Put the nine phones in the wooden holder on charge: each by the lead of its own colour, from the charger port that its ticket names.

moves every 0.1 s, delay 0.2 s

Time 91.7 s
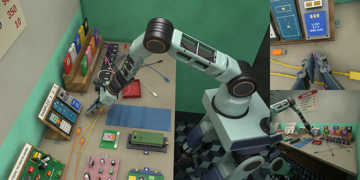C545 R447752464436577495493500600006e522622435

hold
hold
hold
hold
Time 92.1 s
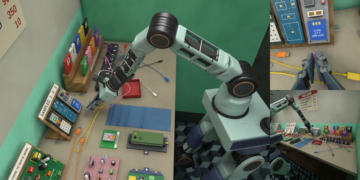C545 R447746464436577495493500600006e525617435

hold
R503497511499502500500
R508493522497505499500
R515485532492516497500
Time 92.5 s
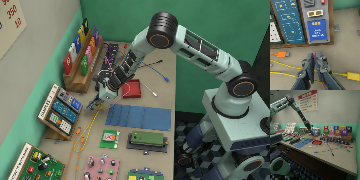C545 R447746464436577495493500600006e525617435

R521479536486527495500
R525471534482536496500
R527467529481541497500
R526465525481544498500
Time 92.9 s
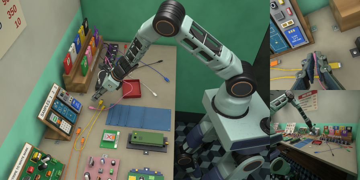C545 R454738478439579502523515596003e530611443

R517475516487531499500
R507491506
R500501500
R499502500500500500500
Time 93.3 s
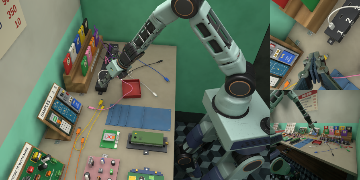C545 R463726487445582514566533567000e545598449

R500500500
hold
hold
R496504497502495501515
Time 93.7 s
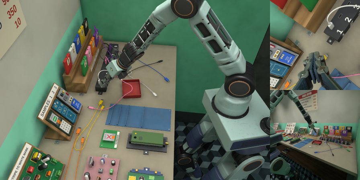C545 R463727486445582514566533567000e545598449

R491508494506490502522
R484515487511484503500
R478520481515479503517
R475522477519480500500
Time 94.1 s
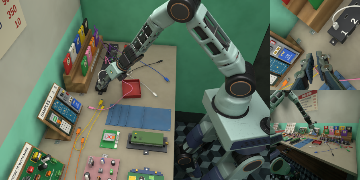C545 R462728485443581513561532573010e542600446

R476521476521484498500
R482523480517489498500
R489525489511494498500
R496524496505498499500
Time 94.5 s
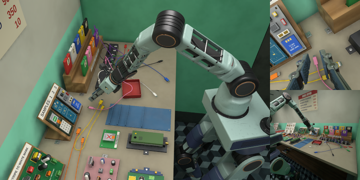C545 R451739475439577517535507593027e529612428

R498519498
R500511500
R500504500500500500500
hold
